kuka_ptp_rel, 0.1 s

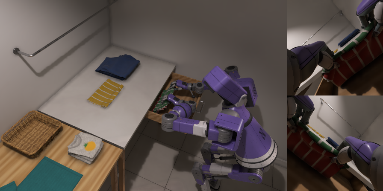R joints 94 72 -84 128 -23 -47 93, 572 -208 819, 68 6 -73, 70 21 68, 1, tips 16 38 125, 22 55 127, 3 53 126, -12 49 123. L joints 115 14 -108 116 -5 -103 101, 555 -43 819, 68 7 -73, -74 7 -67, 1, tips 16 -37 125, 22 -54 127, 4 -52 126, -13 -47 122. Torso joints 267. Base. Camera 125 1119 2032, 34 -64 -69, -86 -51 5

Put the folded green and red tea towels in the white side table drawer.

R: PTP_REL {A1 0.08, A2 0.13, A3 -0.28, A4 0.40, A5 1.07, A6 -0.26, A7 -1.00}
R: GRIP(0.0)
L: PTP_REL {A1 -0.53, A2 -0.23, A3 0.23, A4 0.09, A5 0.48, A6 -0.67, A7 -0.08}
L: GRIP(0.0)
